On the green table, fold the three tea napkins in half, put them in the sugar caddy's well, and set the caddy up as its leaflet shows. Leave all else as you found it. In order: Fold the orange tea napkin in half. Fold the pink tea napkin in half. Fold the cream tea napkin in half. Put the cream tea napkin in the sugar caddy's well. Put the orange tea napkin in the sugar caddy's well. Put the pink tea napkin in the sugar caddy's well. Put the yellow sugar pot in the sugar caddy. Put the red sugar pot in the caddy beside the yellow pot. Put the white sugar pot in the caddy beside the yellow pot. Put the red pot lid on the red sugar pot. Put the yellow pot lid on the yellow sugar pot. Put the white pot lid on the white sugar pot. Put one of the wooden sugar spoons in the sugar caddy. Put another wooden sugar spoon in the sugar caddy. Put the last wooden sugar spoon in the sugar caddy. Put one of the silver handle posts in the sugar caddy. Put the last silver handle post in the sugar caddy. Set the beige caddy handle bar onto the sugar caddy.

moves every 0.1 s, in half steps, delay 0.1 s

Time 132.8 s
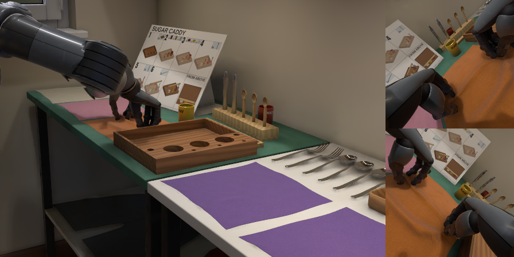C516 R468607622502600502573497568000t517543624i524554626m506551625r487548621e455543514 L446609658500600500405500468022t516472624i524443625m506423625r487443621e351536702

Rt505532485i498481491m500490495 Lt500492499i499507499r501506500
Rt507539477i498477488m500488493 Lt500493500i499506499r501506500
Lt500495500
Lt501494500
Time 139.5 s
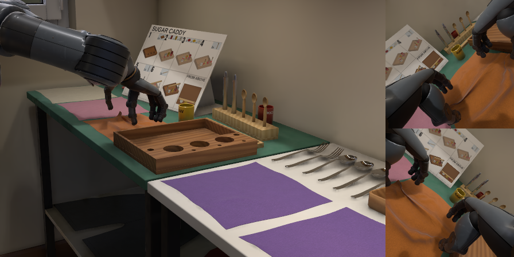C516 R468599622501600502576498565054t516512624i527582625m506582625r484582621e456540514 L444600658500600500407500464054t517488624i527418625m506418625r484418621e349532702

Rt500495500m500504500 L498500500500498502500t500505500m500496500
Rt500495500i501505500m500504500r500505500 L498500500t500505500i500495500m500496500r500495500
R502500500500502498500t500495500i500505500m500504500r500503500 Lt500505500i500495500m500497500r500497500
Rt500495500i501506500m500505500r500505500 L498500498t500505500i501494500m500495500r500495500
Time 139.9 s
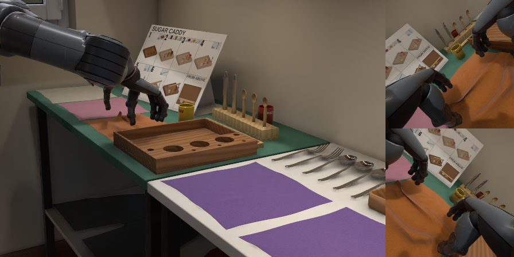C516 R469599622501600502576498565064t516506624i527586625m506587625r484587621e456540514 L444600658499600499407499463064t517494624i527414625m506413625r484413621e349532702

Rt501494500i501506500 Lt500506500i501495500
Ri501505500m500505500r499506500 L498502500500498500500i500495500m500494500r499494500
R500500500498502502500t500493500i501506500r499506500 L498502500t500506500i501494500m500497500r500495500
Rt500495500i500505500m500506500r499507500 Lt500505500i501495500m500494500r499493500
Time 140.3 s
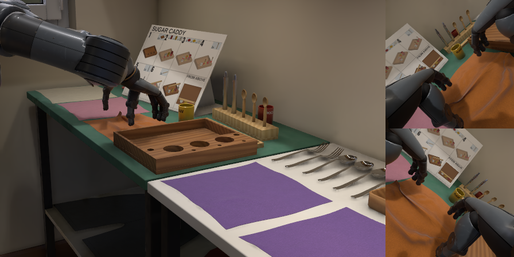C516 R469599622502600502577497564077t517500624i528594625m506593625r483592621e456541514 L444600657499600499407499462077t516501624i528407625m506407625r483408621e349532702

Rt500494500i501506500m500504500 L498500500t500506500i500496501m500497500r499494500
Rm500507500r499506500 Li500496500m500493500r499494500
Rt500497499i500504499m500504500 L498500498500498500500t501503500i501495499m500496500r500495500
R500506500t500496499i500503499m500507500r499506500 L498506498t501504499i501495499m500493500r499495500
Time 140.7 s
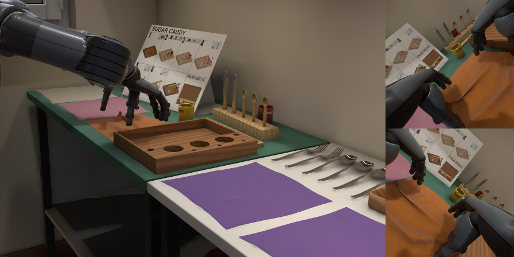C516 R469599622501600501577498563091t517492623i529602625m506599625r483600621e456540515 L443601657499600499408499462091t516508623i528400625m506402625r483400621e349533702

R500516500500502498500t500495499i500504499m500506500r500505500 L498516500t500505499i500495499m500494500r500495500e504500499
R498526500 L500524500t500504499
R498530500 L500530500
R500526500 L500528500
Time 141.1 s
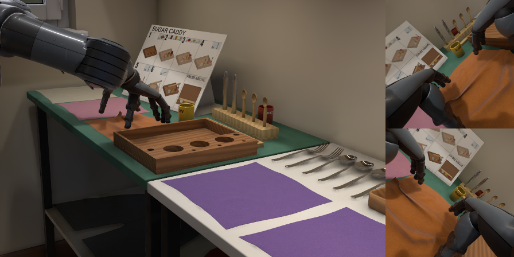C516 R469602622502600501578498563096t517488622i529605624m506606625r482607621e456542515 L443604657499600499408499461096t517512622i529395624m506394625r482394621e350533702

R500518500e500504502 L500520500
R500510500e502498502 L498510500
R500504500 L498504500
hold
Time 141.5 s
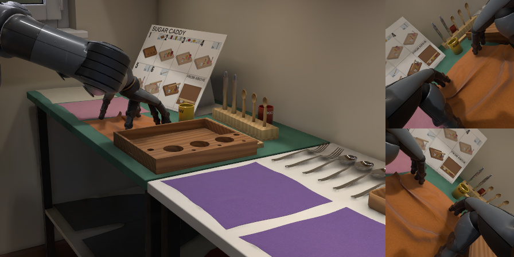C516 R469606622502600501578497563096t517487622i529606624m506607625r482607621e455544516 L443608657499600499408499461096t517513622i529394623m506393625r482393621e350536702

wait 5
R500502500 L500500500
R500504500 L500504500
R500506500 L500508500
R500508500 L500508500
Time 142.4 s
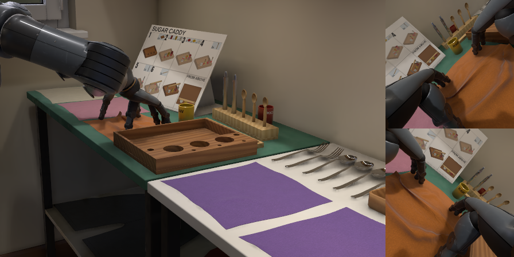C516 R469607622502600501578497563096t517487622i529606624m506607625r482607621e455544516 L443609657499600499408499461096t517513622i529394623m506393625r482393621e350536702

R500508500 L500506500
R500508500 L500508500
R500508500500500502500 L500508500m500499500
R500508500 L500508500
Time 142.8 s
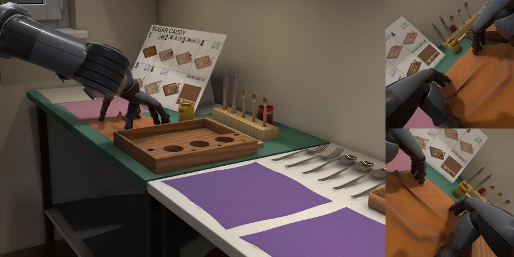C516 R469608622503600502578497563096t517487622i529606624m506607625r482607621e455545516 L443609657500600500408500461096t517513622i529394623m506394625r482393621e350537702

L500508500500500502500
Lm500499500
hold
Rt501500500
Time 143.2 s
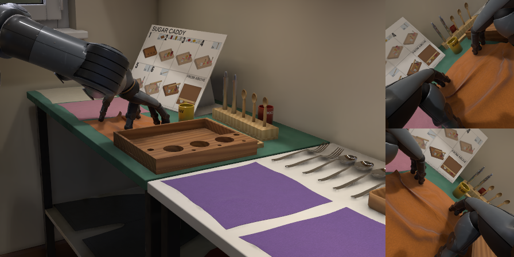C516 R469608622503600502578497563096t517487622i529606624m506607624r482607621e455545516 L443610657501600501408501461096t517513622i529394623m506393624r482393621e350537701

Lm500499500
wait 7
Rt502500500m500501501
Rt502501500
hold
Rt501502500m500501500 L502508502
L502508500498500500500m500499501
Rt500503501 L502510500
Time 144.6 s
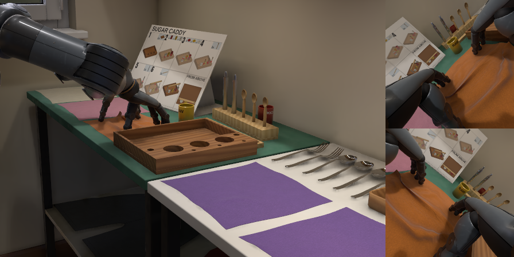C516 R469608622503600502578496563096t518488622i529606624m506607625r482607621e455545516 L443610657501600501408501461096t517513622i529394623m506393624r482393621e350537701

R502510500t499513504i499493501m500497500r500497500 Lt500490502i499508502m500504501r500503500
Rt499513503i499491501m500495500r500495500 Lt500489502i499510502m500504500r500505500
Rt499510502 Lt500492502i499508501
Rt499503501i500495500m500494500r500496500 Li500505500m500505500r500504500
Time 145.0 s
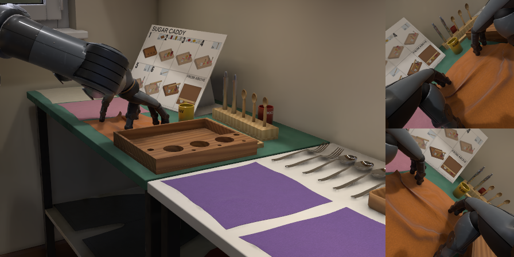C516 R469608622502600502578497563094t517492623i528598625m506607624r482603621e455545516 L443610657502600500408502461096t516510622i528402625m506393624r482397621e350538701

R502508500i499494500r500496500 Lt501496501i500504499m500506500r500504500
Rm500493500r500496500 L500508502i500504500r500504500
Rt500501500i499494500m500493501r500496500 L500508502500500502500i500505500m500507501r500504500
Ri499494500m500493501r500496500 Li499506500m500507501r500504500
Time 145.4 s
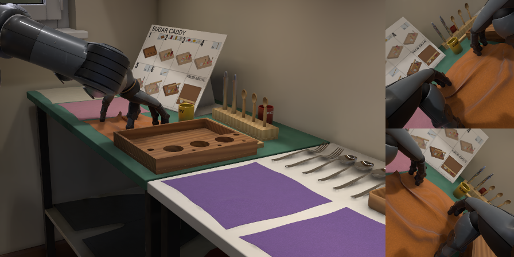C516 R469608623502600501578498563089t517492623i528592625m506603624r483598621e455545516 L443610657501600500408501461093t516510622i528406624m506395624r483402621e350538702

Rm500493501r500496500 Lm500507501r500504500
Rt500501500i499494500r500496500 L498510500i499506500r500504500
Ri499494500r500496500 Li499506500r500504500
Ri499494500r500496500 Li499507500m500506500r500504500
Rt500502501i499494500m500494500r500496500 Lr500504500
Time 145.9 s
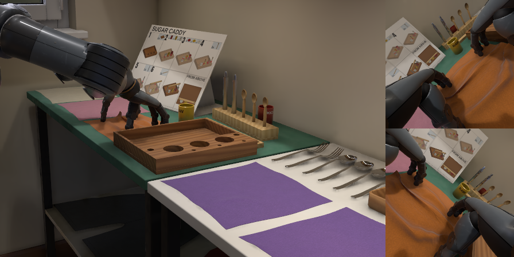C516 R469608623503600502578497563086t517490623i527586624m506600624r483593621e455545516 L443610657501600500408501461088t517509622i527412624m506397624r483408621e350538701

Rr500496500 Li499506500m500506500r500504500
Ri499495500m500494500r500496500 Lm500507501r500504500
R499510496i499495500m500494500r500496500 Li499507501r500504500
Rm500494500r500496500 Lm500506501r500505500
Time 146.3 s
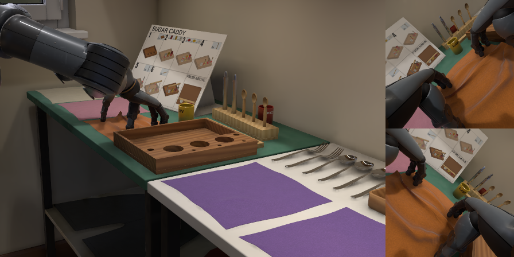C516 R469608623502600502578497563082t517491623i527583625m506596624r484588621e455545516 L443610657501600500408501461085t516509622i527414624m506402624r484413621e350538701

Ri499495500m500494500r500495500 Lr500505500
Rm500495500r500495500 Lm500505500r500505500
Rm500494500r500495500 L496510499i500504500m500505500r500505500
Rr500495500 Lm500505500r500505500
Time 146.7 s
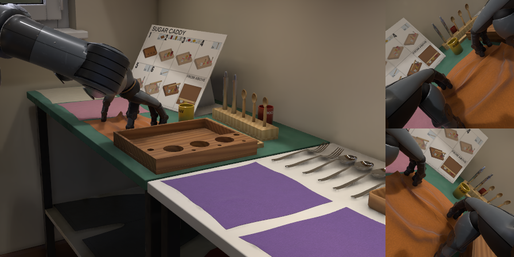C516 R469607623502600502578497563079t517491623i527582625m506591624r484582621e455545516 L444610657502600500408502461081t517508623i527416625m506405625r484418621e350538701

Ri500499500m500495500r500495500 Li500499500m500505500r500505500
Rm500495500r500495500 Lm500505500r500505500
Rr500494500 Lm500505500r500505500
Rm500495500r500494500 Lr501506500
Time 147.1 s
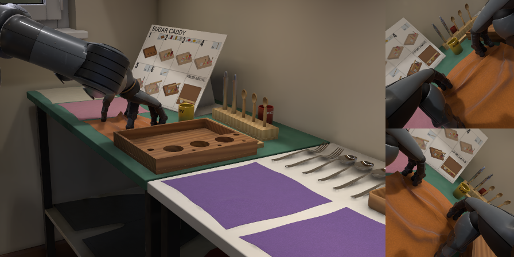C516 R469607623502600502578497563077t517491623i527583625m506588624r485576621e455545516 L443610657502600500408502461080t517507623i527415625m506408624r485425621e350538701

Rr501494500 Li500499500m500505501r501506500
Rr501494500 Lr501506500
Rt500510502i500495500m500498500r499509500 Lm500505500r501506500
Rt501526504i499487499m500493500 Lr501506500
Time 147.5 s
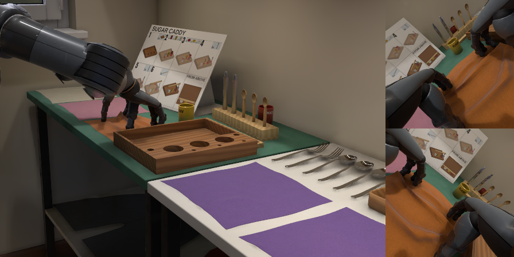C516 R469607623502600502578497563077t517491623i527583625m506587624r486568621e455545516 L443609657502600500408502461079t517507623i527415625m506408625r486432621e350538701

R500508498t501543502i498479497m500488499 Lt500489502i500503500m500502500r499489500
R502510498t502545498i498478495m500487498r500502499 Lt501473502i499512499m500507500r498481500
R506510499t503541495i499486496m500489498r500498500 Lt502458499i498521498m500511499
Rt504533492i499492498m500493499r500495500 Lt503455496i498521497m500513499r499493499
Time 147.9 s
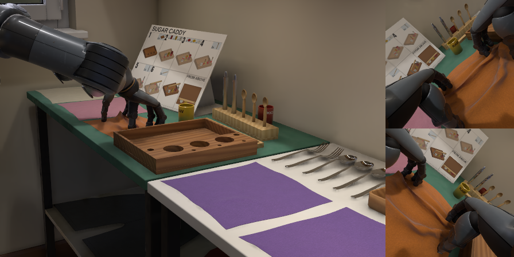C516 R468607622501600501578498563043t515511627i525563622m506577623r485578621e455545516 L443609657501600500408501461073t516502624i527417625m506409625r485425622e350538701

R510510502t504530487i499488498m500486499r501493500 Lt504458492i499516496m500512498r500502499
Rt503522487i498480495m500479497r501489500 L506512509t504465489i499512496m500511498r501508500
R504506501t502515492r501486500 Lt504469486i499518495m500519497r501513500
R500508500t503516492i498479493m500487498r501484500 L500504502t502484492m500517498r501516500
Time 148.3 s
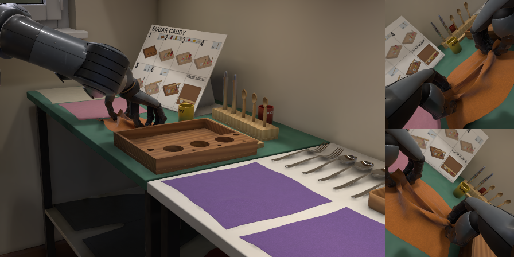C516 R469608622502600501578498563001t517541619i524555622m506562622r485570621e455545516 L443610657500600500408500461010t518460619i525441621m506426622r485421621e350537701

R496508497500500500500t504520490i498479492m500489497r501484500 Lt502488495i499516496r501514500
Rt504522489i498478491m500488496r501488500 L498506502t503485494i498518494m500508499r501512500
R498510498t505524488i498476490m500487496r501492499 Lt504483492i498520492m500509498r501509500
Rt505526488i498476489m500487496 L498508502t504481491i498521492m500509498r501507500
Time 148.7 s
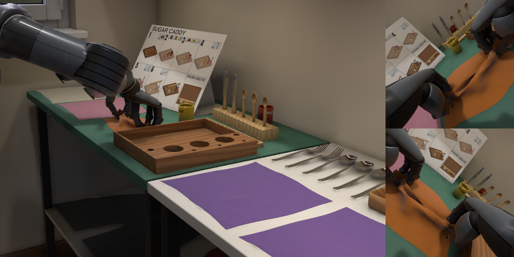C516 R469607622503600502578497563000t516538620i524551624m506555623r487551622e455545516 L443610657501600500408501461000t517457618i524443623m506440622r486439621e350538702

Rt506528487i498475488m500487495 Lt504480490i498522491m500510498r500505500
Rt506529486m500486494 Lt504479489i498523490m500510497r500504500
Rt506530485m500486494 Lt504477489i498524490m500511497r500504500
Rt506531485i498476487m500486494 Lt504476488i498524489m500511496r500504500
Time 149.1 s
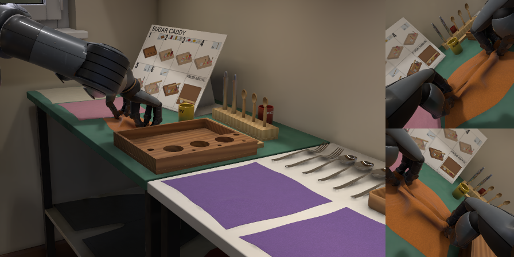C516 R469607623503600502578497563000t515536621i524549625m506553624r487548621e455545516 L443609657501600500408501461000t517458619i524444624m506443623r487447621e350537702

Lt505475488i498525489
Rt506532485m500486493 Lt505474487i498526488m500511495r500503499
Lm500512495
R496510497 L496510501t505472486i498526488r500502500
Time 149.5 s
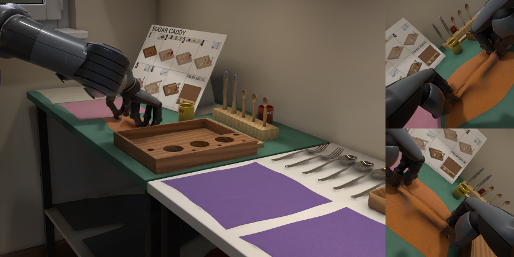C516 R469607623503600502578496563000t515536621i524549624m506552625r487548621e455545516 L443609657501600500408501461000t517459620i524445625m506444624r487451621e350537702

R496504497m500485493 L496504501i498527488m500512495
R497494495 L496496501i498527487
R497484495t507532484 L498484502t505471485i498528487m500513495
R499472496 L498474502t505470484m500513494
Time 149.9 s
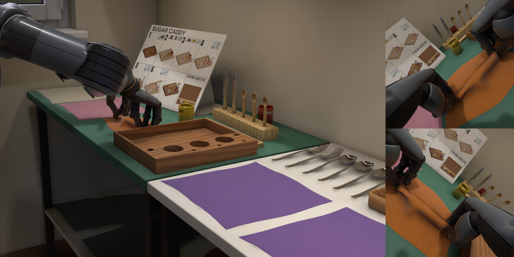C516 R469606622502600502578497563000t515537621i524549625m506552626r487548621e455544516 L443608657501600500408501461000t517459621i524446626m506445624r487452621e350537702

R499468496 L500466502t505469484i498528486
R501466496 L502466502i498528486m500513493
R501468496 L502466502
R501468496t507533484 L501466504
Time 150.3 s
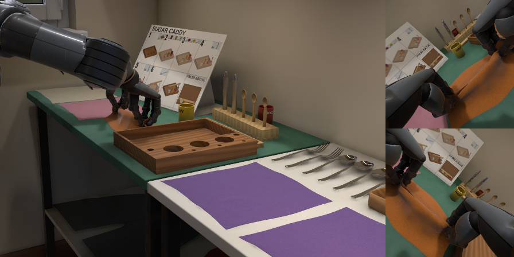C516 R468600622502600502578497563000t515537621i524549625m506551626r487548621e456541514 L443602657500600500408500461000t517460621i524446626m506446625r487452621e349534702

R501466496 L501466504
R501466496m500485492 L499466504i498529486e500474502
R501468496 L499466504
R501470496e503476496 L501468504t505468483
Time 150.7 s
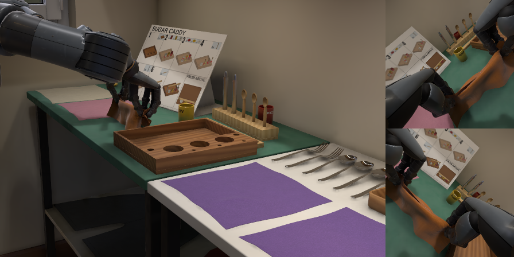C516 R468593621502600502578497563000t515537622i524549625m506552626r487548621e456538514 L444595657500600500408500461000t517460621i524446626m506446625r487452621e349529703

R501472494 L499470504
R501478496 L499476504
R501486496 L499486504
R503494496 L499494504
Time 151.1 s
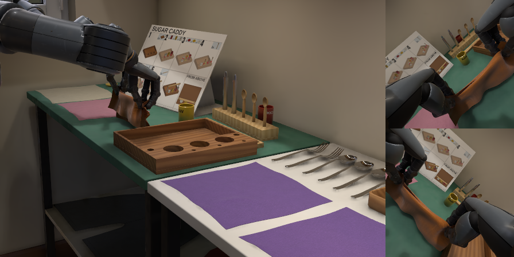C516 R468587621502600502578497563000t515537622i524549625m506552626r487548621e456534513 L444588658500600500408500461000t516460622i524446626m506446625r487452621e348526703

hold
hold
hold
hold
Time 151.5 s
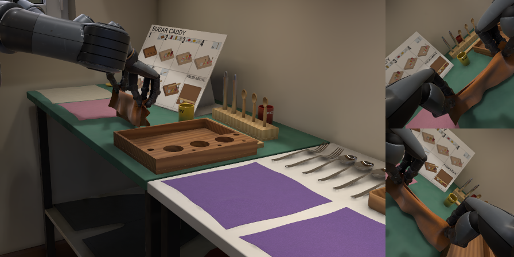C516 R468586621502600502578498563000t515537622i524550625m506552626r487548621e457534513 L444588658500600500408500461000t516460622i524446626m506446625r487452621e348525703

hold
hold
hold
hold
